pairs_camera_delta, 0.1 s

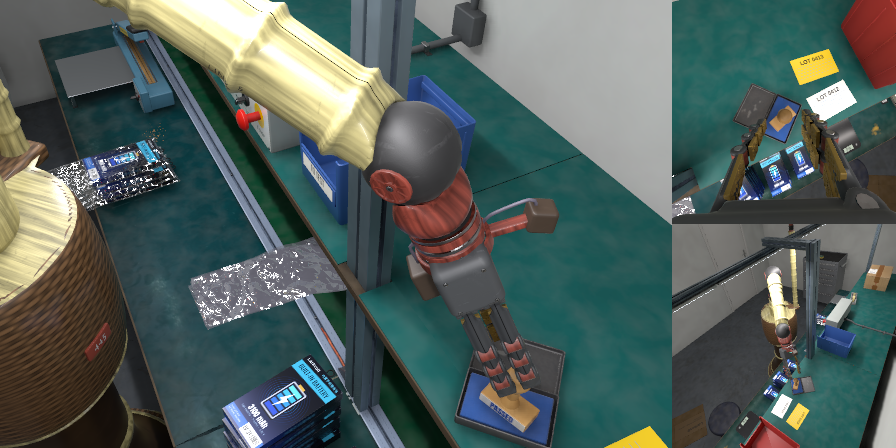R 178 133 671, 43 69 59, 7 62 -78, 58. Camera 1044, 0 -71 -71

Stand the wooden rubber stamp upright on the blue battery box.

position x=+4 y=+11 z=+7
